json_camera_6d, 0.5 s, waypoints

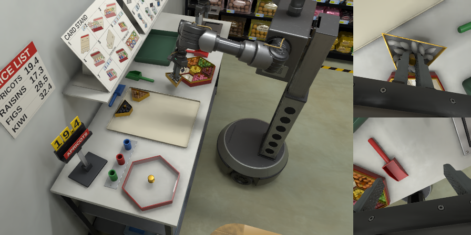R 169 -652 1788, 0 63 78, 56 -64 52, 110. L -6 -259 1575, -20 72 67, -55 -65 53, 13. Base. Camera 1186, -1 -63 -78
{"right": {"position": [0.169, -0.652, 1.788], "rotation": [-0.826, -0.438, 0.355, 0.563, -0.644, 0.517], "gripper": 0.110}, "left": {"position": [-0.006, -0.259, 1.575], "rotation": [-0.814, 0.262, -0.519, -0.547, -0.646, 0.533], "gripper": 0.013}, "base": [0.000, 0.000, 0.000]}

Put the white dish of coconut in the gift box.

{"right": {"position": [0.169, -0.652, 1.788], "rotation": [-0.826, -0.438, 0.355, 0.563, -0.644, 0.517], "gripper": 0.110}, "left": {"position": [0.067, -0.317, 1.645], "rotation": [-0.703, 0.373, -0.605, -0.691, -0.560, 0.457], "gripper": 0.000}, "base": [0.000, 0.000, 0.000]}
